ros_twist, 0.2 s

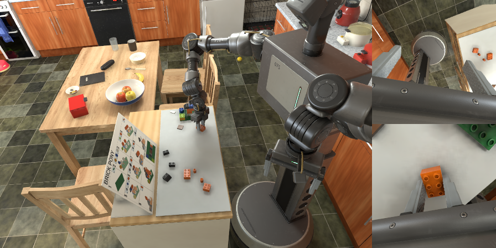R 349 -361 30, 1 0 -100, -87 -50 0, 30. L 351 339 462, 0 0 -100, 64 -77 0, 110. Base. Camera 701 633 1078, -19 -70 -69, -94 33 -8

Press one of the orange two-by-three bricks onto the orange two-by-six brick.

right_twist: {linear: {x: -0.010, y: -0.032, z: 0.116}, angular: {x: 0.00, y: 0.00, z: 0.42}}
right_gripper: {position: 0.001}
left_twist: {linear: {x: 0.000, y: 0.000, z: 0.000}, angular: {x: 0.00, y: 0.00, z: 0.00}}
left_gripper: {position: 0.110}
cmd_vel: {linear: {x: 0.000, y: 0.000}, angular: {z: 0.00}}
